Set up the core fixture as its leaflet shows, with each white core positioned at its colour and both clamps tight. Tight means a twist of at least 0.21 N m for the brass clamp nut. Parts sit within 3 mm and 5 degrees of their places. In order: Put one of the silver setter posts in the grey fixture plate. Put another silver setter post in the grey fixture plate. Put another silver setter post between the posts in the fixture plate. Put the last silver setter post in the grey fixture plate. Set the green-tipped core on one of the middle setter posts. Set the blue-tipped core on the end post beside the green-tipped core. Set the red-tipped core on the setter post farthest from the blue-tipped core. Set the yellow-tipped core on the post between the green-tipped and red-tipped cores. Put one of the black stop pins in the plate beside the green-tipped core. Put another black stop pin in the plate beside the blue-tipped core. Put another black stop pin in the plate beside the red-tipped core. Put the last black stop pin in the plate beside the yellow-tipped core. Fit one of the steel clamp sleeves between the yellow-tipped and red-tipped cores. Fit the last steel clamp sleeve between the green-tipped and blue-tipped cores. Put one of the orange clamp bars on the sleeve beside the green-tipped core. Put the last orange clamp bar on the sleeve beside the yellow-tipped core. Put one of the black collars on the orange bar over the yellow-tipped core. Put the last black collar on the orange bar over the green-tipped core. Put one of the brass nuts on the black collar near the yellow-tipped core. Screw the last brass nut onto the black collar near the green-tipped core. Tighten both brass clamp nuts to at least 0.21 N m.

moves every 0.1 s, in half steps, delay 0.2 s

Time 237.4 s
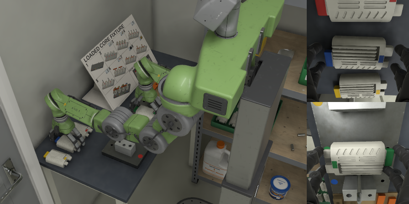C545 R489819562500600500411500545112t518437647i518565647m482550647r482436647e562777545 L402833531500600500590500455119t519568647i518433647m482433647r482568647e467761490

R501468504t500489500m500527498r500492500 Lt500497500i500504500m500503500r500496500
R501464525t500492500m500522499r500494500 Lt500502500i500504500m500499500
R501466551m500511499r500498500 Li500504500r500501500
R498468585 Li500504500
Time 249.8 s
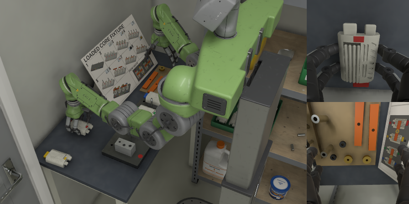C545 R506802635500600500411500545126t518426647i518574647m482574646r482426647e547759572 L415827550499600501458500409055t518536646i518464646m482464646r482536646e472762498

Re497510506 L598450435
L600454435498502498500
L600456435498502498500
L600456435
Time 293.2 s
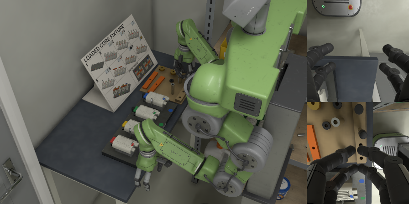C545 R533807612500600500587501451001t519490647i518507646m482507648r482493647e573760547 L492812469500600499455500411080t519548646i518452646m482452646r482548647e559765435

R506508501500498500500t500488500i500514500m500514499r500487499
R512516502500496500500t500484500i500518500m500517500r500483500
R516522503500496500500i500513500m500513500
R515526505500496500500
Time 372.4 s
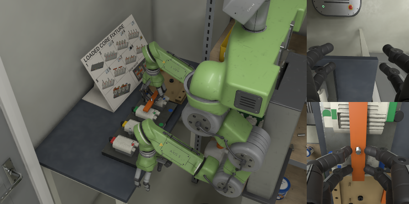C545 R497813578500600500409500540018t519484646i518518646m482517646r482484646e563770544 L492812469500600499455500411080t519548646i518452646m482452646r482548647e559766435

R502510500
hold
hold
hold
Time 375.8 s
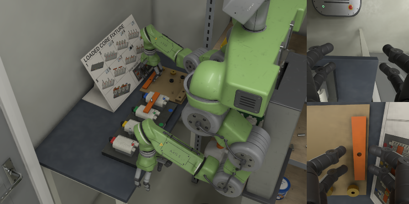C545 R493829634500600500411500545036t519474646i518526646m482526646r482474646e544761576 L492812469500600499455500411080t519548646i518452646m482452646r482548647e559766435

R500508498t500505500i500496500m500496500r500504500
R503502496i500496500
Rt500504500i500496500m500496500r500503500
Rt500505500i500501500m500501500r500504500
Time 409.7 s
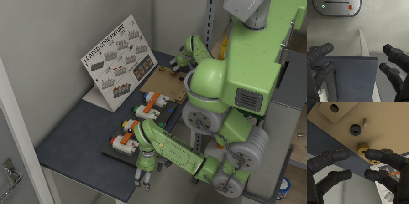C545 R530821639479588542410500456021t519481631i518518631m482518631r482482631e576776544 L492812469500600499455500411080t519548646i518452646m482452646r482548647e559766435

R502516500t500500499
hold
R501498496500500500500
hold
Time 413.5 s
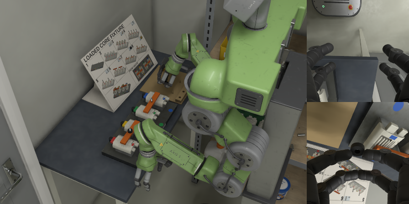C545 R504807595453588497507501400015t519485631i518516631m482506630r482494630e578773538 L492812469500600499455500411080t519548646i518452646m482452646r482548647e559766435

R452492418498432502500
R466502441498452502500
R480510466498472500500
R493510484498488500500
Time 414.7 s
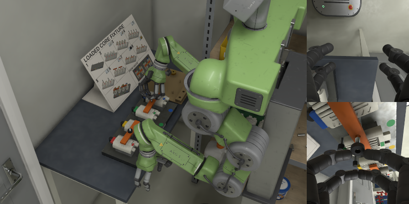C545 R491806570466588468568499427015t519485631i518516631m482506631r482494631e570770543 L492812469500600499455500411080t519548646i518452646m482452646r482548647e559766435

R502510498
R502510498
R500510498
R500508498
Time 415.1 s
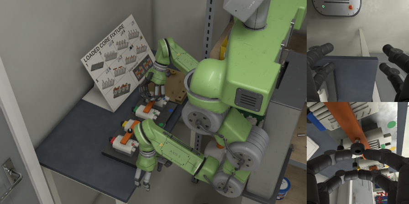C545 R491808570466588468568500427015t519485631i518516631m482506631r482494631e570771543 L492812469500600499455500411080t519548646i518452646m482452646r482548647e559766435

R500508498
R500510498
R500510498
R502510498
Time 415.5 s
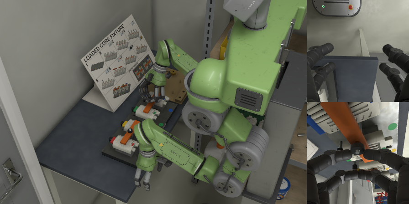C545 R491810570466588468568499427015t519485631i518516631m482506631r482494631e570771543 L492812469500600499455500411080t519548646i518452646m482452646r482548647e559766435

R502508498
R500508498
R500506498
hold
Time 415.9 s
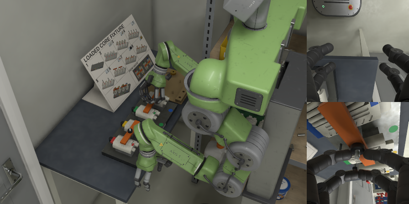C545 R491812570466588468568499427015t519485631i518516631m482506631r482494631e571772543 L492812469500600499455500411080t519548646i518452646m482452646r482548647e559766435

Ri500494497m500495497r500505497
Rt500504498i500493497m500494497
Rt500503499i500495498m500495498
Rt500501499i500498499m500499499r500501499
Rt500499500i500501500m500501500r500499500
R502502498t500498500m500502500r500499500
Rt500498501i500503501m500502500r500498500
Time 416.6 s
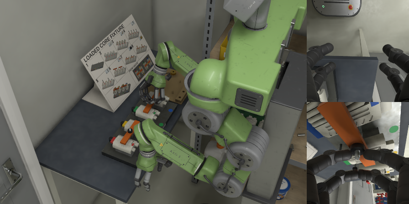C545 R491813570466588468568500427015t519484630i518516631m482506631r482494631e571772543 L492812469500600499455500411080t519548646i518452646m482452646r482548647e559766435

Rt500497501i500503501m500503500r500497500
R502496500t500494500i500506500m500507500r500493500
R502484500t500491500i500509500m500515500r500485500
R500474500t500495500i500506500
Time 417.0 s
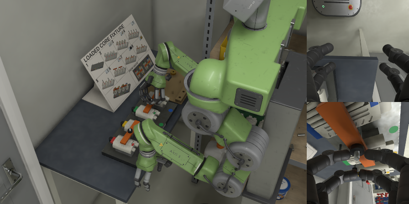C545 R491813570466588468568500427020t519482630i518518631m482508631r482491631e571772542 L492812469500600499455500411080t519548646i518452646m482452646r482548647e559766435

R500478498t500499500i500502500
Rt500502500i500498499
hold
Ri500499500
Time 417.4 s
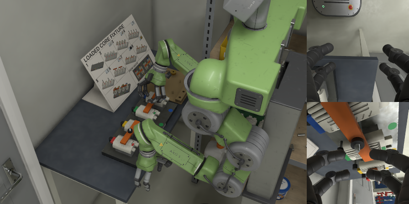C545 R491809570466588468568500427034t519475630i518525631m482522631r482478631e570771543 L492812469500600499455500411080t519548646i518452646m482452646r482548647e559766435

hold
Rt500495506i500506506m500506505r500494505
Rt500481514i500521515m500521514r500479514
Rt500462516i500539516m500539516r500461516
Rt500460510i500542509m500543509r500457509
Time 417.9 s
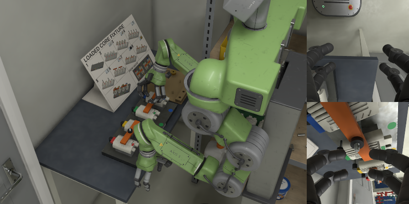C545 R491809570466588468568500427033t519476632i518524632m482524632r482476632e570771543 L492812469500600499455500411080t519548646i518452646m482452646r482548647e559766435

Rt500474503i500529502r500471502
Rt500485499i500514499r500486499
Rm500504499r500496499
hold
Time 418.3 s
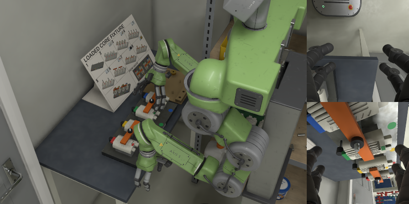C545 R491809570466588468568500427124t519432648i518572647m482572647r482428647e570771543 L492812469500600499455500411080t519548646i518452646m482452646r482548647e559766435

R502498500t500504499i500498500m500497500r500503500
R504488503t500511500i500492500m500492500r500508500
R506478511502498498500t500512500i500489500m500488500r500512500
R514482533505496497500t500510500i500490500m500489500r500511500
R524496557507492493500t500506499i500490499m500489499r500511499
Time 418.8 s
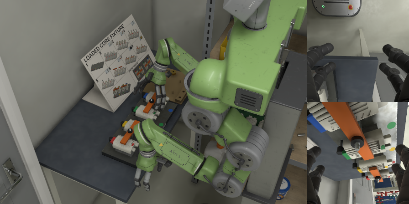C545 R491808571466588468568500427118t519434647i518568647m482567647r482432647e570771543 L492812469500600499455500411080t519548646i518452646m482452646r482548647e559766435

R533512582512488490500t500505500i500490500m500489500r500511500
R540520599515486487500t500504500i500490500m500488500r500511500
R543526606515486485500t500506500i500489500m500488500r500512500
R545526606517486485500t500507500i500489500m500488500r500512500
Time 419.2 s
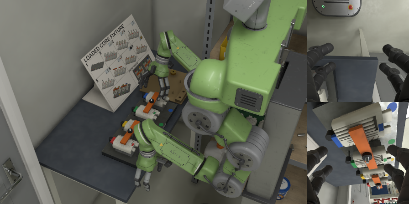C545 R495807581471591471572500430098t519443647i518557647m482555646r482445647e567768548 L492812469500600500455500411080t519548646i518452646m482452646r482548647e559766435

R545526608519486487500t500508500i500489500m500488500r500512500
R545526608519486487500t500508500i500489500m500488500r500512500
R545528606519486487500t500508500i500489500m500488500r500512500
R545528608519486487500t500509500i500488500m500488500r500512500
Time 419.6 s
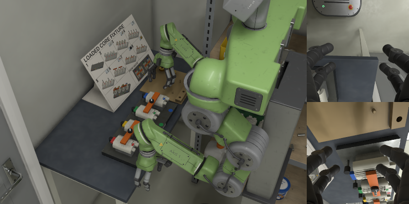C545 R505813604483596478579500438077t519451647i518544647m482541647r482459647e562764558 L492812469500600499455500411080t519548646i518452646m482452646r482548647e559766435

R545528608521486488500t500509500i500488500m500489500r500511500
R545526606520486490500t500512500i500489500m500495500r500505500
R541526595520486492500t500512500i500494500m500496500r500504500
R534526580518488493500t500512500i500496500
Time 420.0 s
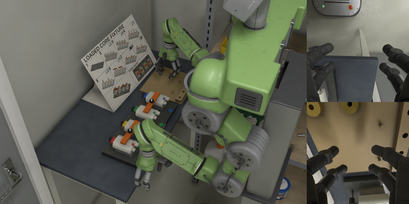C545 R515820630495599490585499448050t519463647i518529647m482525647r482474647e559761569 L492812469500600499455500411080t519548646i518452646m482452646r482548647e559766435

R523528551513492496500t500503499i500493498m500493498r500507498
R511526527509496498500t500502500i500499500m500499500r500501500
R504518509t500502500m500501500
hold
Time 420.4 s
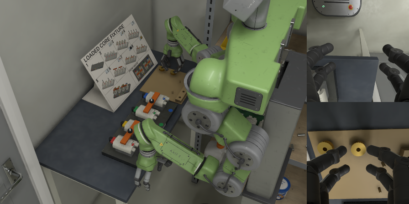C545 R521825645499600498589500454032t519475647i518523647m482522646r482477646e558759578 L492812469500600499455500411080t519548646i518452646m482452646r482548647e559766435

Ri500501500
hold
hold
hold
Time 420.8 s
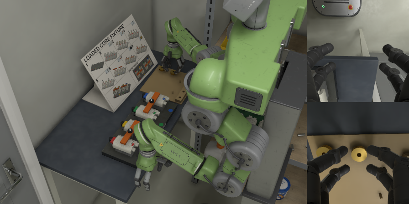C545 R522828646500600500589500455030t519477647i518523647m482523646r482477647e558760578 L492812469500600499455500411080t519548646i518452646m482452646r482548647e559766435

R502512498t500505500i500495500m500496500r500505500
R506524499
R506526499t500505500i500495500m500496500r500505500
R502520498t500505500i500495500m500496500r500505500
R500510498t500505500i500495500m500496500r500505500
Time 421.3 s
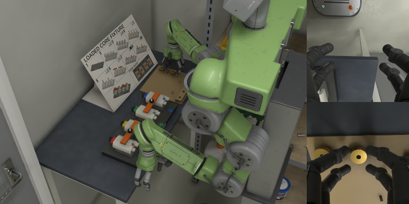C545 R522831647500600500589500455023t519480647i518520647m482520646r482480647e558760578 L492812469500600499455500411080t519548646i518452646m482452646r482548647e559766435

Rt500505500i500495500m500496500r500505500
R500498498t500505500i500494500m500496500r500505500
Rt500505500i500494500m500496500r500505500
Rt500505500i500494500m500496500r500505500
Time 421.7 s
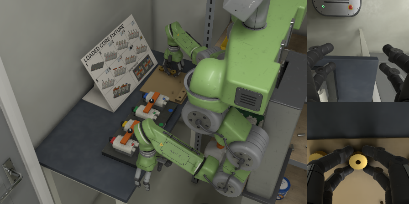C545 R522834647500600500589500455012t519486647i518514647m482516646r482486647e558761578 L492812469500600499455500411080t519548646i518452646m482452646r482548647e559766435

Rt500505500i500500499m500495501r500501500
Ri500497499m500499500r500502499
Rt500504498i500492497m500494498r500508497
Rt500507496i500486494m500489494r500514494
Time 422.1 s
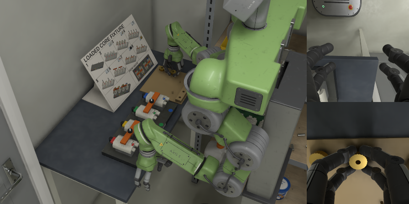C545 R522833647500600500589500455003t519492647i518511648m482513647r482489647e558761578 L492812469500600499455500411080t519548646i518452646m482452646r482548647e559766435

Rt499509494i500483492m500485492r500517492
R502486498t499508496m500487494
R501472496
R491452484
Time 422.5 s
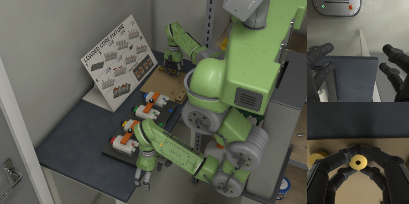C545 R522834647500600500589500455000t519494646i518508646m482510645r482491646e558761578 L492812469500600499455500411080t519548646i518452646m482452646r482548647e559766435

R478442463
R460444433
R441454405
R429460389
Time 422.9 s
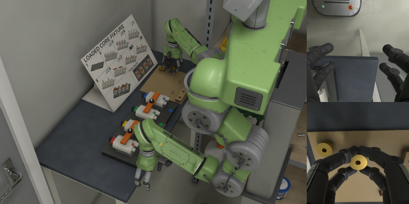C545 R521827645500600501589501455000t519494646i518507646m482509645r482492646e558760575 L492812469500600499455500411080t519548646i518452646m482452646r482548647e559766435

R426464384
R428466385
R426466384
R426466384
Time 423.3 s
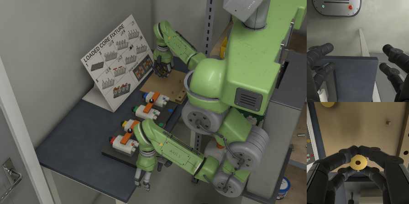C545 R507817623500600501589501455000t519494646i518507646m482509645r482492646e556762563 L492812469500600499455500411080t519548646i518452646m482452646r482548647e559766435

R426466384
R428466385
R428466385
R431466383e469482470
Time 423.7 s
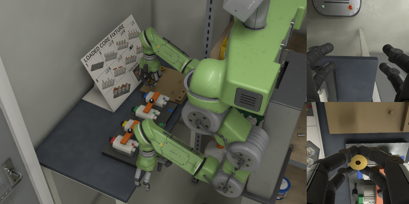C545 R491810599500600501589501455000t519494646i518507646m482509645r482492646e553762554 L492812469500600499455500411080t519548646i518452646m482452646r482548647e559766435

R437468380e467482469
R451476373e476490463
R470488368e489500459
R485492365e498506457
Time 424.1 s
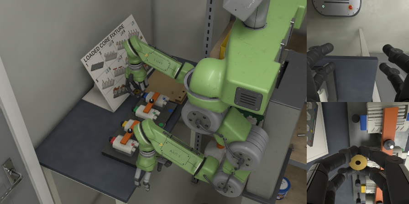C545 R477803575500600501589501455000t519494646i518507646m482509645r482492646e547759547 L492812469500600499455500411080t519548646i518452646m482452646r482548647e559765435

R495496365e502508458
R498502373e501508462
R498504390e500504467
R500512425
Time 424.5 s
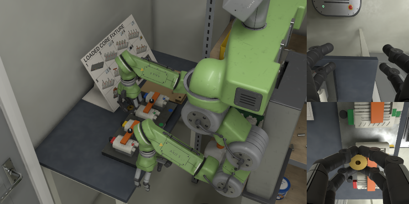C545 R472801547500600501589501455000t519494646i518507646m482509645r482492646e546760538 L492812469500600499455500411080t519548646i518452646m482452646r482548647e559766435

R502518458
R501514484
hold
hold
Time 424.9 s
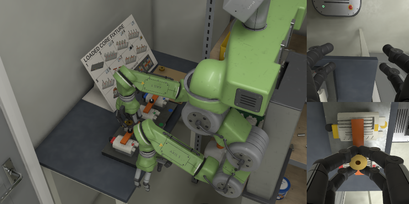C545 R472803530500600501589501455000t519494646i518507646m482509645r482492646e546761533 L492812469500600499455500411080t519548646i518452646m482452646r482548647e559766435

hold
hold
hold
R504498501
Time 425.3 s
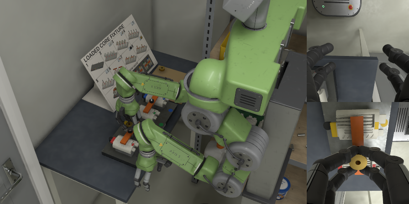C545 R471805529500600500589500455000t519494646i518507646m482509645r482492646e546761533 L492812469500600499455500411080t519548646i518452646m482452646r482548647e559766435

hold
R504498501
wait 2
R502500500
R504504501
R504508501
R502510500
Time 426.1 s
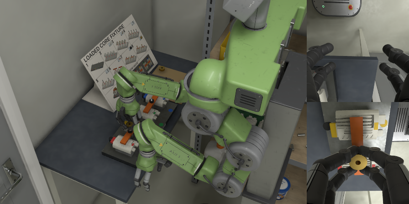C545 R472805529500600500589500455000t519494646i518507646m482509645r482492646e546762533 L492812469500600499455500411080t519548646i518452646m482452646r482548647e559766435

R502508500
R502508500
R504508501
R504508501
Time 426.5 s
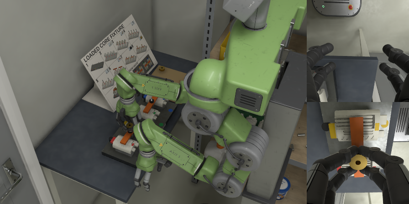C545 R472807529500600500589500455000t519494646i518507646m482509645r482492646e547763533 L492812469500600499455500411080t519548646i518452646m482452646r482548647e559766435

R502506500
hold
hold
R504498501
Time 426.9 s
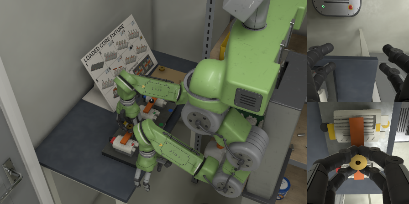C545 R472809529500600500589500455000t519494646i518507646m482509645r482492646e547763533 L492812469500600499455500411080t519548646i518452646m482452646r482548647e559766435

hold
Rt499505497i500489495m500491496r500511495 Lt500493500i500506500m500506500r500494500
Rt499496499i500499498m500500499r500501498 Lt500487500i500512500m500512500r500489500
Rt499486501i500511500m500510501r500490500 L501498504500494500500t500487500i500513500m500512500r500488500
R502496500t500484502i500515501m500513502r500486501 L498498512500486500500t500488500i500512500m500512500r500488500
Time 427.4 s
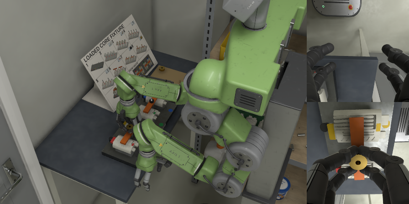C545 R472809529500600500589500455000t519494645i518507646m482510645r482491646e547763533 L492812469501600499455500411074t519544646i518455646m482455646r482545647e559766435

Rt500485501i500516501m500514501r500486501 L496494522500470500500t500489500i500512500m500512500r500488500
Rt500493500i500509501m500508501r500491501 L492492533500454500500t500489500i500512500m500512500r500488500
R502488500t500498500i500503500m500502500r500497500 L488490544500440500500t500498500i500504499m500504499r500495499
R502472500t500501500 L484488552500428500500t500490498i500516496m500516496r500484496
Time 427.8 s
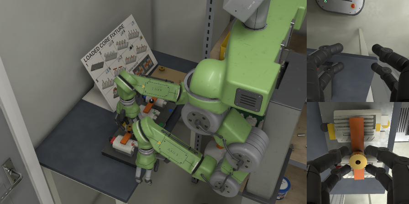C545 R472808529500600500589501455029t518477647i518522646m482522646r482478647e547763533 L491811472501600499470500405042t519528646i518470646m482470646r482531647e556765435

R505454507500498500500r500501500 L483486556500420500500t500498500i500503500m500503500r500496500
R509440516500496500500 L485486558500416502500t500493498i500509498m500510498r500490498
R515448541500490500500 L485486560502416502500t500502501i500496502m500497502r500503502
R523474574500482500500 L485484560502416502500m500497501r500503501e460488527
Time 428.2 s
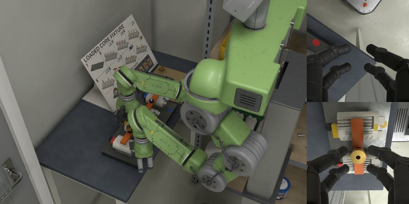C545 R472802530499600500590501455031t518477647i518523646m482523647r482476647e547761533 L487809483501600499522499403025t519521645i518480645m482480645r482520645e548762438

R532500600500476498500 L483484560502416502500m500495502
R535516615500474498500 L483486560502418502500
R536524621500472500500 L483486558502418500500
R536524621500470500500 L483484558502416500500
